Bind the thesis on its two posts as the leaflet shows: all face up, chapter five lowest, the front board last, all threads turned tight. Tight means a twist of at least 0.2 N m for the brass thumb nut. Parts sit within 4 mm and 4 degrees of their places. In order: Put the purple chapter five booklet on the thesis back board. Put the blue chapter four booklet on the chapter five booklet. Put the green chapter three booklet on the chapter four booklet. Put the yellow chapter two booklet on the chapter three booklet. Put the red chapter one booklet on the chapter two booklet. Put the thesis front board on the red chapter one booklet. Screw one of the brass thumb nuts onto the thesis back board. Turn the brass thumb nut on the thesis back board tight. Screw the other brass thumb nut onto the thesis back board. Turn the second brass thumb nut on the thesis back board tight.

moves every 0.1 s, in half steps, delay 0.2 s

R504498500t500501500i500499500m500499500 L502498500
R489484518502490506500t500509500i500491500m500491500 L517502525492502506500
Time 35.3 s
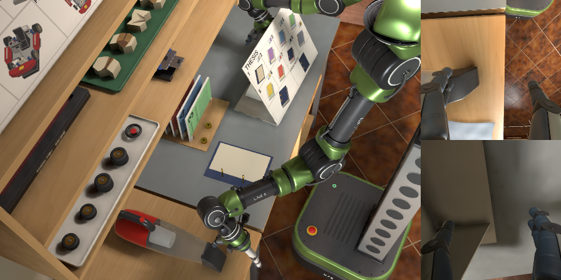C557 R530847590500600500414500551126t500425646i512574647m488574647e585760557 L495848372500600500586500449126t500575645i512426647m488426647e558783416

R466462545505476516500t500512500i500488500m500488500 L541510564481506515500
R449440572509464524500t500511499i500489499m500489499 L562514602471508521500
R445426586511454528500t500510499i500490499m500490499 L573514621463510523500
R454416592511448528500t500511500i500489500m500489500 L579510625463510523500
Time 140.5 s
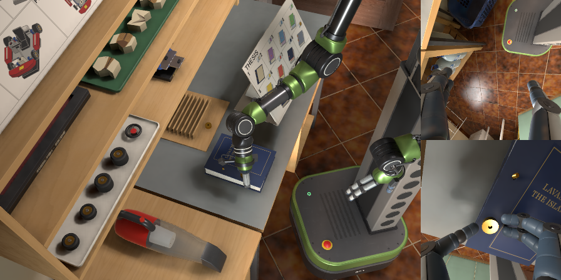C557 R503858445498600504467496594037t500471629i512525630m488526630e565780507 L604841417473596494594528521126t500575645i512426647m488426647e684760434

R503496500500358497500
R504498501501356498500
R503498503501356498500
R505498504501356498500
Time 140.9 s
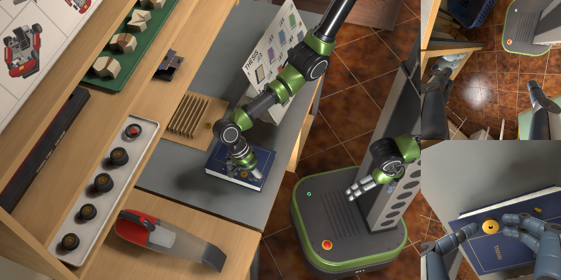C557 R503857445496600501408496540035t500473629i512525630m488526630e554772498 L604841417473596494594528521126t500575645i512426647m488426647e684760434

R503496503503358497500
R505496504504356498500
R502496504503356500500
R502498504502356501500
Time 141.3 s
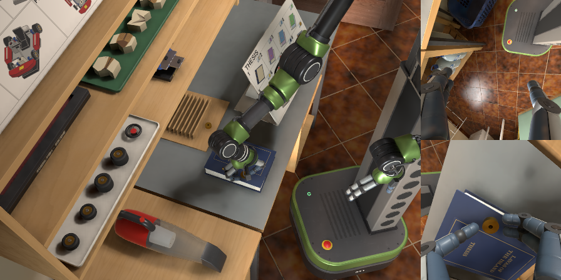C557 R503858445497600498409497459035t500473629i512525630m488526630e549764488 L604841417473596494594528521126t500575645i512426647m488426647e684760434

R502498504502356501500
R502498504503356503500
R500498503503356503500
R500498503503356503500
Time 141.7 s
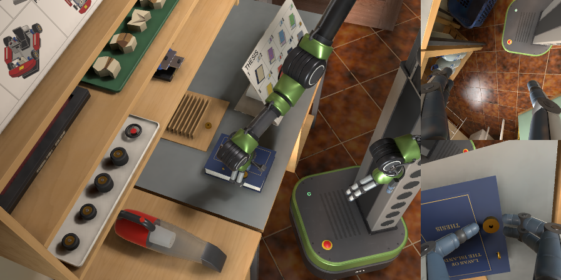C557 R503857445500600496468496405035t500473629i512525630m488526630e555767487 L604841417473596494594528521126t500575645i512426647m488426647e684760434

R500498503502356501500
R500498503500356503500
R500498503500356503500
R499498502499356504500
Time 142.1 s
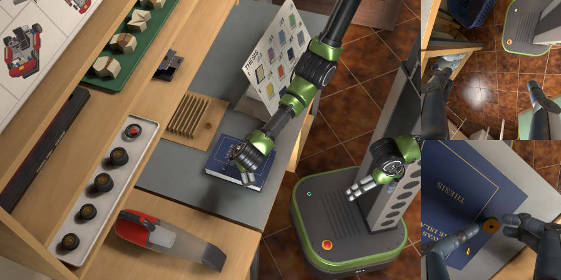C557 R503857445503600498548497413035t500473629i512525630m488526630e566776494 L604841417473596494594528521126t500575645i512426647m488426647e683760434

R500498500497356503500
R500498500497358503500
R500498500497362503500
R497498500497368503500
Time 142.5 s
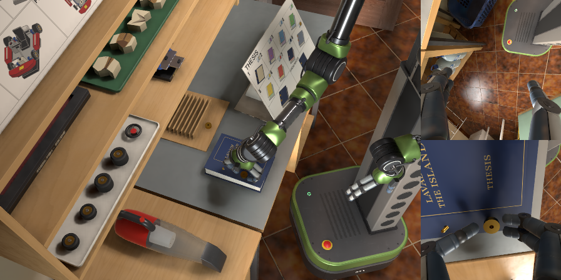C557 R503857445504600500597496477035t500473629i512525630m488526630e575782505 L604841417473596494594528521126t500575645i512426647m488426647e683760434

R496498499496394505500
R496496499496434505500
R498498499
hold
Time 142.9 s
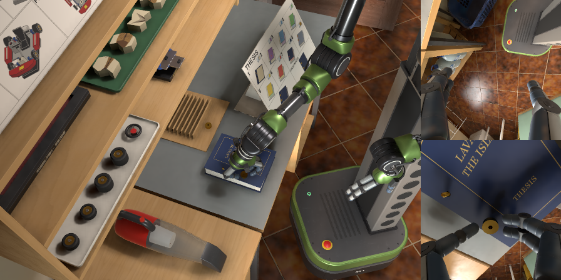C557 R503857445503600503589496545035t500473629i512525630m488526630e578784511 L604841417473596494594528521126t500575645i512426647m488426647e683760434

hold
hold
R501502498t500503500i500496500m500496500
R501506498t500504500m500495500
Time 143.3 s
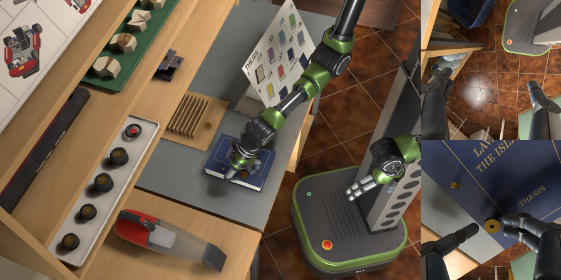C557 R503857445502600502585498552035t500473629i512525630m488526630e579785511 L604841417473596494594528521126t500575645i512426647m488426647e684760434

R501508498t500504500i500496500
Rt500504500i500496500m500495500
R500504500498502499500t500504500i500496500m500495500
R500502500498506499500t500504500i500496500m500495500
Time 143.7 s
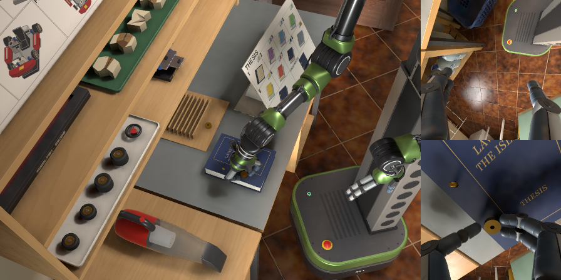C557 R503858445502600502585498552026t500477629i512521630m488520630e578784511 L604841417473596494594528521126t500575645i512426647m488426647e684760434

R502500501500516500500t500504500i500496500m500495500
R502498501500530500500t500504500i500500501m500501500
R502500501500560500500t500500501m500500499
R500500503500590500500t500507496i500495497m500494497
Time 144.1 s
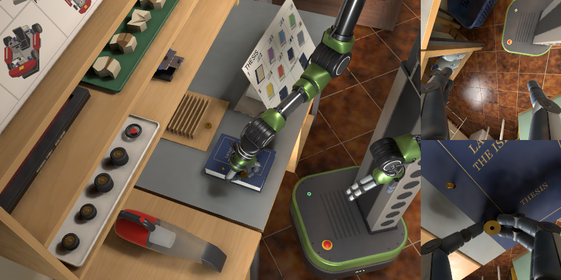C557 R503859445502600501589497545019t500481629i512518631m488517631e578784511 L604841417473596494594528521126t500575645i512426647m488426647e684760434

R500500503500616500500t500513491i500489494m500488494
R500500503502632501500t500515490i500488494m500488495
R502498501502640501500t500515490i500488494m500490495
R502496501503644503500t500516489i500487494m500489495
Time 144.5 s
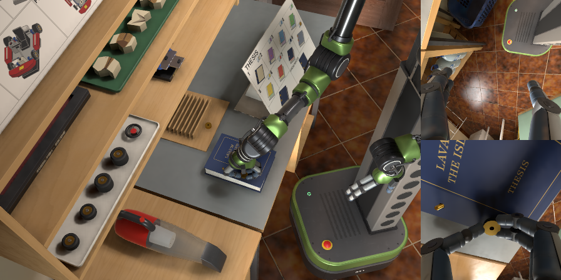C557 R503859445504600499599496488014t500484627i512516629m488514629e575782505 L604841417473596494594528521126t500575645i512426647m488426647e683760434

R502496501503644503500m500489494
R502496501502644501500t500517489i500486493m500488494
R504496501502644501500
R503496500503644500500
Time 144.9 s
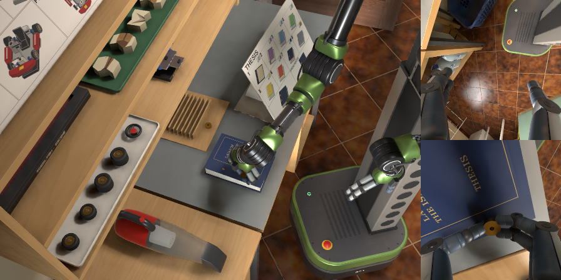C557 R503859445502600497558497419013t500484627i512515629m488513628e566776494 L604841417473596494594528521126t500575645i512426647m488426647e684760434

R504496498501644498500
R504496498501644498500
R504496498500644497500
R504496501500644497500
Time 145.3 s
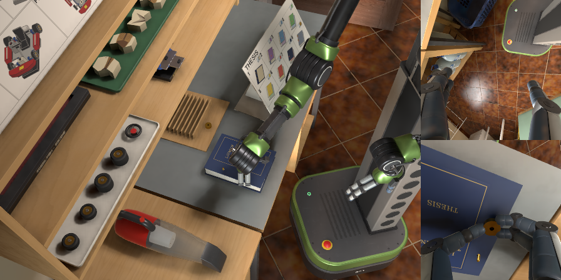C557 R503859445498600497480496402013t500484627i512515629m488513628e555767486 L604841417473596494594528521126t500575645i512426647m488426647e684760434

R504496501500644497500
R503496500500646497500
R503496500498646496500
R501496498497644497500
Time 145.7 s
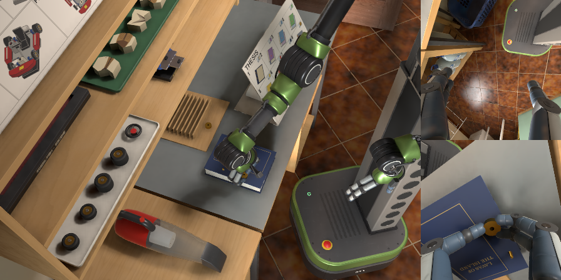C557 R503859445496600499414496449013t500484627i512515629m488513629e548763486 L604841417473596494594528521126t500575645i512426647m488426647e684760434

R501498498497644497500
R501498498497644500500
R500498500497646500500
R500498500497646500500
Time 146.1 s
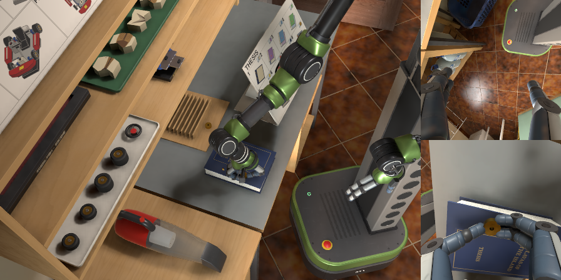C557 R503859445497600503404496529013t500484627i512515629m488513629e553770496 L604841417473596494594528521126t500575645i512426647m488426647e684760434

R500498500494646501500
R499498502496646502500
R499498502496644502500
R499498502496644502500
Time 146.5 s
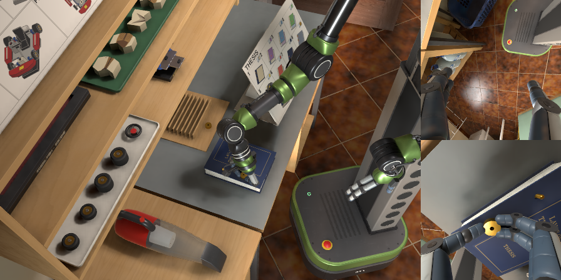C557 R503859444499600505457495590013t500484627i512515629m488513629e564779506 L604841417473596494594528521126t500575645i512426647m488426647e683760434

R499498502495640503500
R499498502496632505500
R499498502496610505500
R499496502496572505500
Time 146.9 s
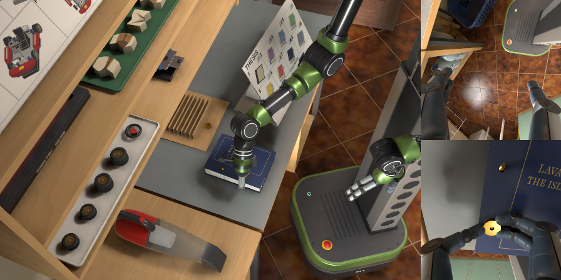C557 R503859444502600504535495593013t500484627i512515629m488513629e574783511 L604841417473596494594528521126t500575645i512426647m488426647e683760434

hold
hold
hold
hold
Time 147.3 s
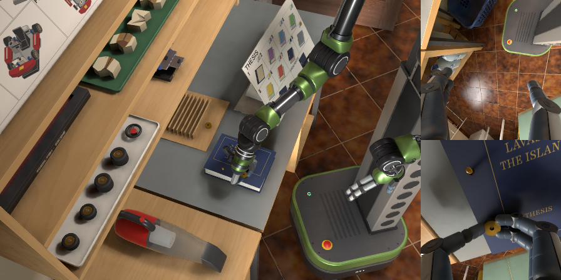C557 R503859444502600502562497578013t500484627i512515629m488513629e577784512 L604841417473596494594528521126t500575645i512426647m488426647e683760434

Rt500515492i500488494m500489495
R502492501500498500500t500506497i500495498m500495498
R502488501500484500500t500499500i500500501m500501500
R502486501500464500500t500498500i500502500m500502500
R502488501500432500500t500498499i500503499m500503499
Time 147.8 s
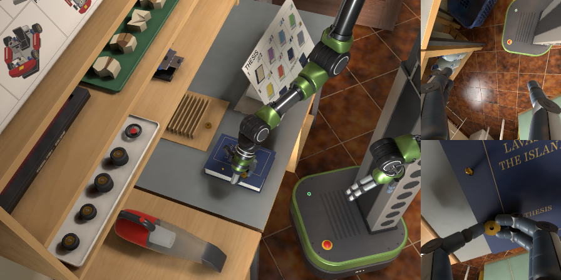C557 R503859444502600503561497579015t500482628i512516630m488514629e577784512 L604841417473596494594528521126t500575645i512426647m488426647e684760434

R502492501500402500500t500497499i500503499m500503499
R502494501498378499500t500492500i500508499m500510499
R500498500498364499500t500492501i500507500m500511500
R501498498497358497500t500496501i500505501m500507501
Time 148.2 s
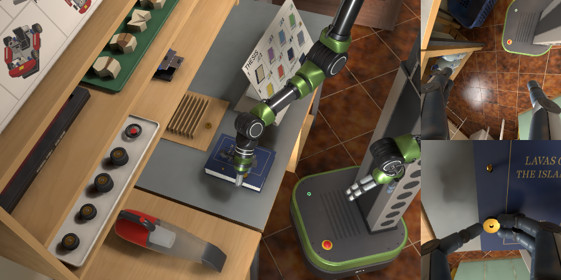C557 R503857445500600505517496598025t500478628i512520630m488519629e573783511 L604841417473596494594528521126t500575645i512426647m488426647e684760434

R503498497497356497500t500499501
R504498498497356497500t500500501i500501501m500500501
R503498500500356497500
R504496501500358497500
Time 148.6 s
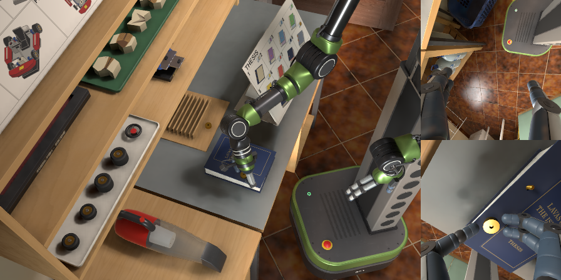C557 R503858444497600503440496580035t500473629i512525630m488526630e562778505 L604841417473596494594528521126t500575645i512426647m488426647e684760434

R504496501501358496500
R506496502503358497500
R505498504503356497500
R505498504503356497500
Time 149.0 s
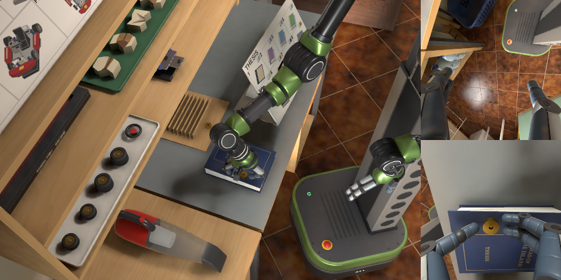C557 R503857444496600500401496510035t500473629i512525631m488526630e552769495 L604841417473596494594528521126t500575645i512426647m488426647e684760434

R505496504503356497500
R505496504503356500500
R505498504503356500500
R502498504502356501500
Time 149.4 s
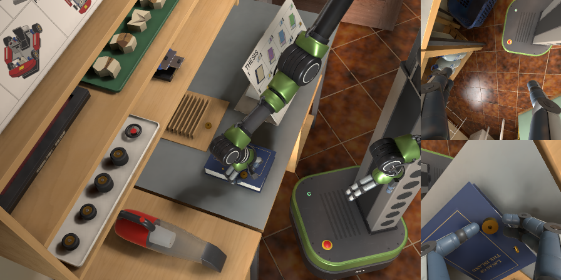C557 R503857444498600497425497433035t500473629i512525631m488526630e549763486 L604841417473596494594528521126t500575645i512426647m488426647e684760434

R502498504502356501500
R502498504502356501500
R502500504503356503500
R502500504503358503500
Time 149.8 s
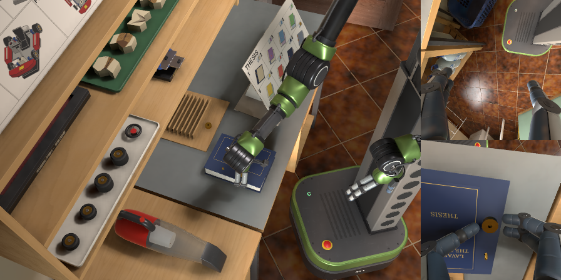C557 R503857444501600496499496400035t500473629i512525631m488526630e558769487 L604841417473596494594528521126t500575645i512426647m488426647e684760434

R500500503500358503500
R500498503500356503500
R500498503500356503500
R500498503499356502500
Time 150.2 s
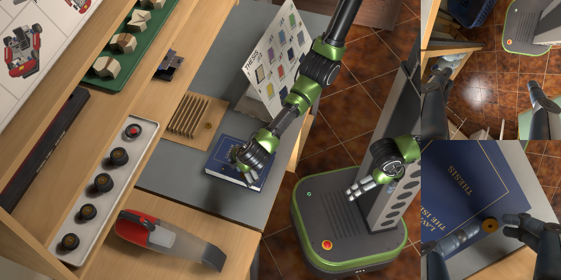C557 R503857445503600498573496431035t500473629i512525631m488526630e569778496 L604841417473596494594528521126t500575645i512426647m488426647e683760434

R500498503499356502500
R500498500497362503500
R498498499497368503500
R497498497495394503500
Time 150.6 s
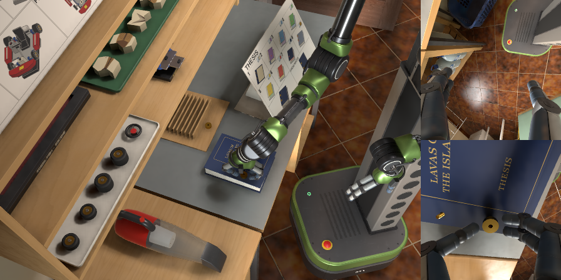C557 R503857445504600502600495507035t500473629i512525631m488526630e576783507 L604841417473596494594528521126t500575645i512426647m488426647e683760434

R496498499495434503500
hold
hold
hold
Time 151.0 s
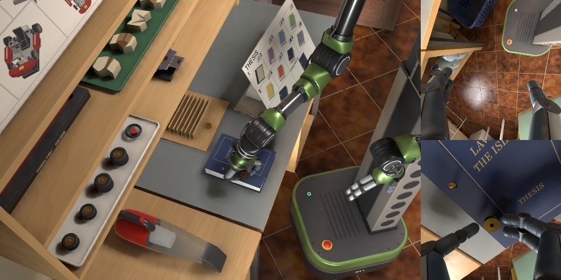C557 R503857445502600502586497551035t500473629i512525631m488526630e578784511 L604841417473596494594528521126t500575645i512426647m488426647e683760434

hold
R502502501t500504500i500496500m500496500
R503506503t500505500i500495500m500495500
R503508503t500505500i500495500
Rt500505500i500495500m500495500
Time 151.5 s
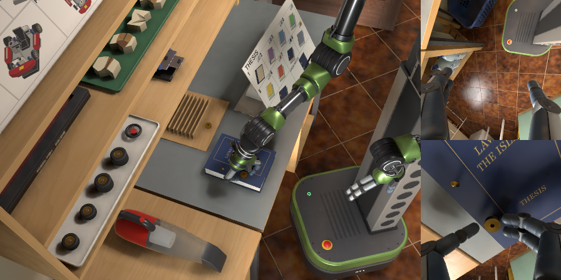C557 R503857444502600501585498552031t500475629i512524631m488524630e578784511 L604841417473596494594528521126t500575645i512426647m488426647e684760434

R502504501500502500500t500505500i500495500m500495500
R500502500500506500500t500505500i500495500m500495500
R500500500500516500500t500499500i500495500m500495500
R502500501500530500500t500503498i500498499m500498499
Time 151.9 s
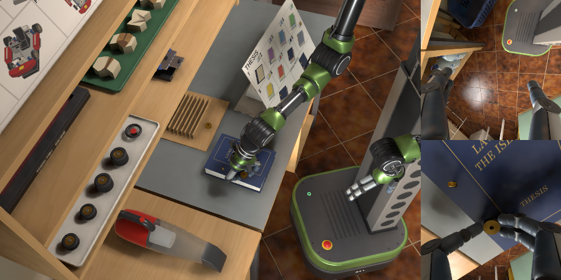C557 R503859445502600501586498552020t500481629i512518631m488518630e578784511 L604841417473596494594528521126t500575645i512426647m488426647e684760434

R500500503500560500500t500511493i500492495m500493496
R500500503501590498500t500519488i500488493m500488493
R500500503500616500500t500520486i500487492m500486492
R502498501502632501500t500518488i500486493m500486493
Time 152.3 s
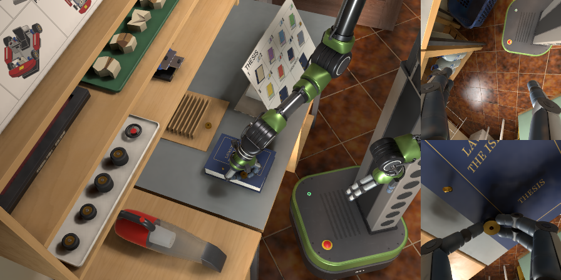C557 R503859445503600501595497532015t500483628i512515630m488516630e577784509 L604841417473596494594528521126t500575645i512426647m488426647e684760434

R502496501500640503500t500517489
R502496501503644503500
R502496501503646503500
R502496501504646501500
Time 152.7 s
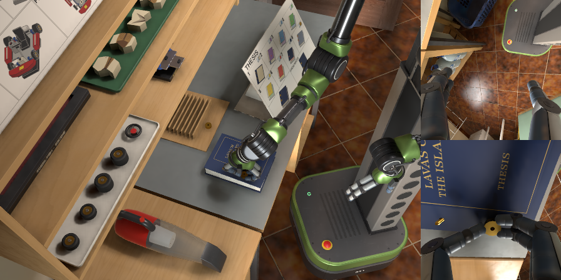C557 R503859445504600498591496459013t500485627i512515629m488515629e571780500 L604841417473596494594528521126t500575645i512426647m488426647e683760434

R503496500503644500500
R503496500503644500500
R503496500503644500500
R503496500501644498500
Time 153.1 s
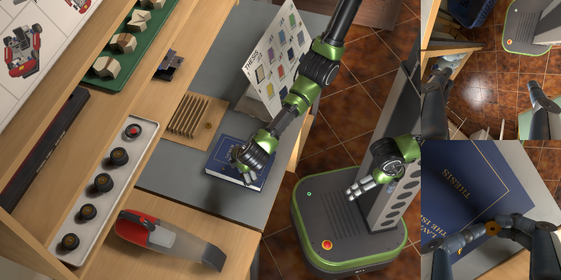C557 R503859445501600497531497405013t500484627i512515629m488515629e561772489 L604841417473596494594528521126t500575645i512426647m488426647e684760434

R503496500501644498500
R503496500501646498500
R503496500501646498500
R500496500500646497500
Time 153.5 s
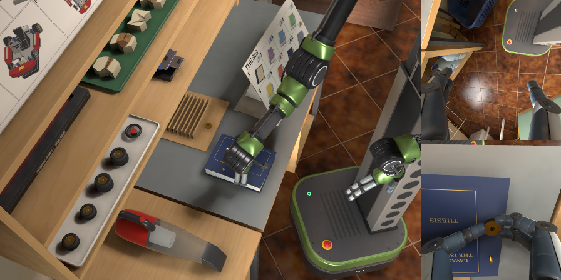C557 R503859445498600497451496413013t500484627i512514629m488515629e550763485 L604841417473596494594528521126t500575645i512426647m488426647e684760434

R500496500498644496500
R500496500497644497500
R500498500498644499500
R502496501498646499500
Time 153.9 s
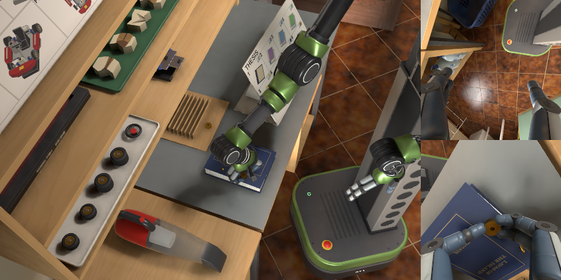C557 R503859445496600500403496477013t500484627i512515629m488515629e549766491 L604841417473596494594528521126t500575645i512426647m488426647e684760434

R502496501496646499500
R502498501496646499500
R502498501496646499500t500516491m500487493
R500498503497646500500
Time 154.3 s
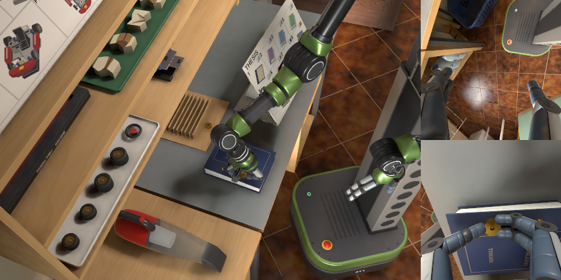C557 R503859444497600503418496557013t500484627i512515629m488515629e558775501 L604841417473596494594528521126t500575645i512426647m488426647e683760434

R502498504496646502500
R502498504496644502500
R502498504496638502500
R502498501497632503500
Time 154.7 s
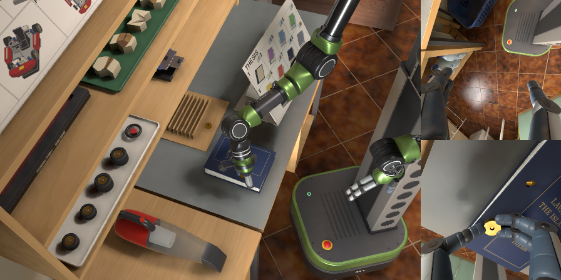C557 R503859444500600505487495599013t500484627i512514629m488515629e570782509 L604841417473596494594528521126t500575645i512426647m488426647e683760434

R500498500496610505500
R501498498496572505500
hold
hold
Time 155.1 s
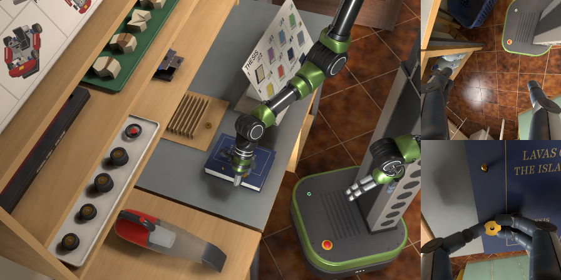C557 R503859445502600503555496584013t500484627i512515630m488515629e576784512 L604841417473596494594528521126t500575645i512426647m488426647e683760434

hold
hold
R503496500t500514492i500488493m500489494
R503494500500498500500t500506497i500494498m500495498
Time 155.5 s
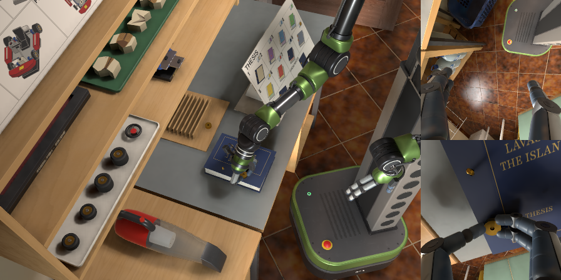C557 R503859445502600502562497578013t500484627i512515630m488515629e577784512 L604841417473596494594528521126t500575645i512426647m488426647e683760434

R503488500500486500500t500499500i500500501m500500501
R503486500500466500500t500498500i500502500m500502500
R503486500500432500500t500498499i500503499m500503499
R502490501500402500500t500497499i500503499m500504499
R502496501500378500500t500492500i500509499m500509500
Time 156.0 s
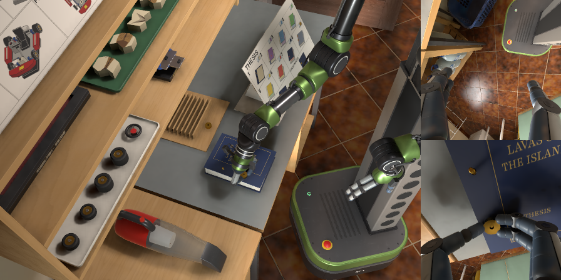C557 R503858445502600503553497585018t500481629i512517631m488517630e576784512 L604841417473596494594528521126t500575645i512426647m488426647e684760434

R500500500498366499500i500508500
R500498497497358497500t500495501
R500498497497356497500
R501496498497356497500
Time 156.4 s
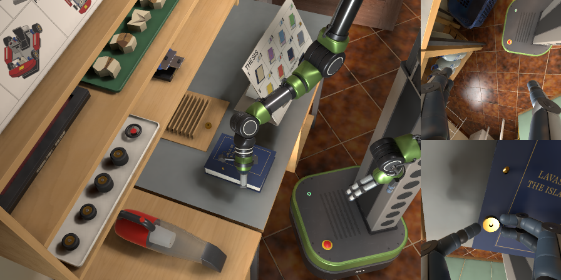C557 R503858445499600504488496599033t500474628i512525630m488525630e568781508 L604841417473596494594528521126t500575645i512426647m488426647e684760434

R503498500500356497500t500500501
R503498503500356497500
R503498503501358498500m500500501
R505496504501358498500
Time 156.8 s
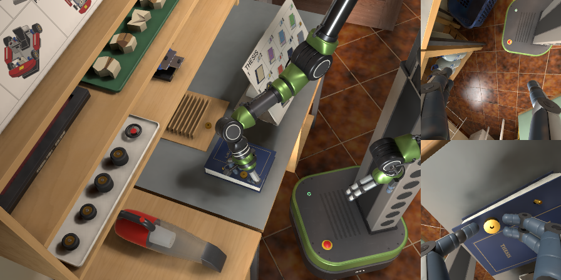C557 R503858444497600502418496557036t500473629i512526630m488526630e556774500 L604841417473596494594528521126t500575645i512426647m488426647e684760434

R505496504501358498500
R505496504504356498500
R503496503504356498500
R502498504503356500500
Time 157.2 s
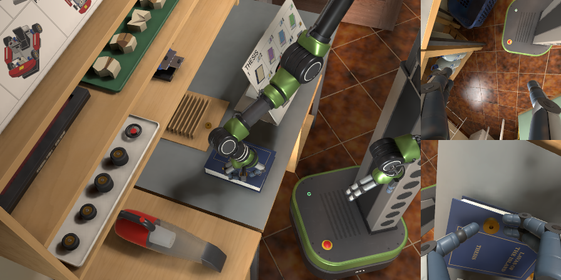C557 R503857445497600498402496479035t500473630i512526630m488526631e549766490 L604841417473596494594528521126t500575645i512426647m488426647e684760434

R502498504503356500500
R502498504502356501500
R500498503502356501500
R499498504502356501500
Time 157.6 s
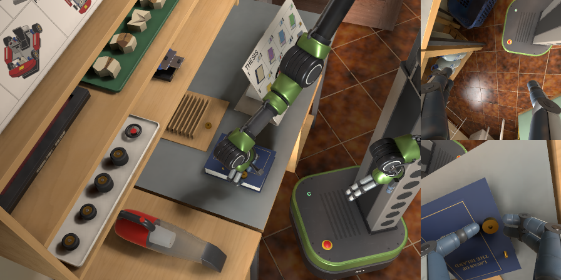C557 R503857445499600497449497414035t500473630i512526630m488526631e553765485 L604841417473596494594528521126t500575645i512426647m488426647e684760434

R500498503503356503500
R501498506502356504500
R500498503500356503500
R500498503500356503500
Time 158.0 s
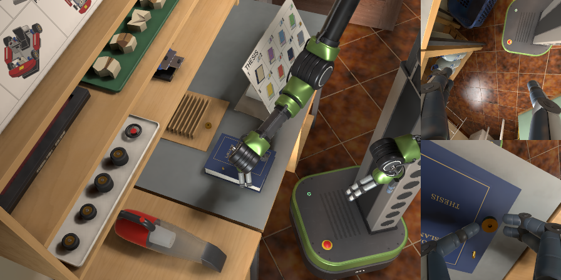C557 R503857445502600497529497404035t500473630i512526630m488526631e563773491 L604841417473596494594528521126t500575645i512426647m488426647e683760434

R500498503500356503500
R500500503499356504500
R499500502497358503500
R500498500497362503500
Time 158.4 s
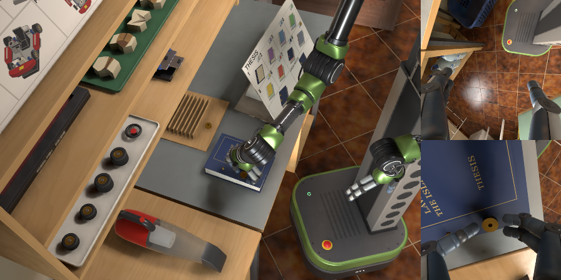C557 R503857445504600500590496457035t500473630i512526630m488526631e573781502 L604841417473596494594528521126t500575645i512426647m488426647e683760434

R498498499497368503500
R498496499496394505500
R496496499496434505500
R497498500
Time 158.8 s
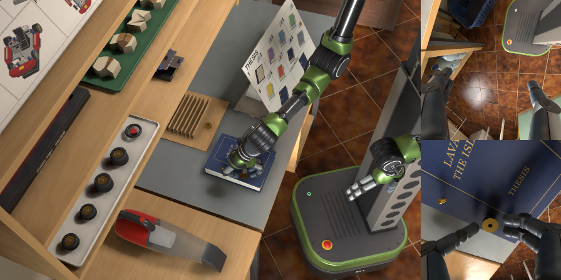C557 R503857445504600503594496534035t500473630i512526630m488526631e578784510 L604841417473596494594528521126t500575645i512426647m488426647e683760434

hold
hold
hold
R502502501t500504500i500496501m500495500
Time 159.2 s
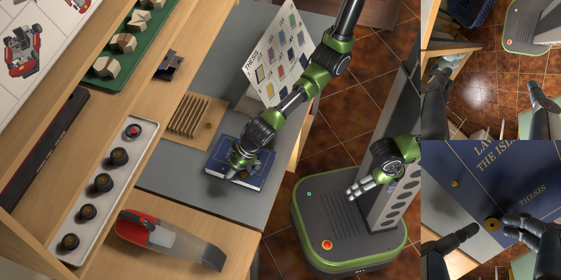C557 R503857445502600502585498552035t500473630i512526630m488526631e578784511 L604841417473596494594528521126t500575645i512426647m488426647e684760434

R500506503t500505500
R500508503t500505500i500495501m500495500
R499506502t500505500i500495500m500495500
R500504500501502498500t500505500i500494500m500495500
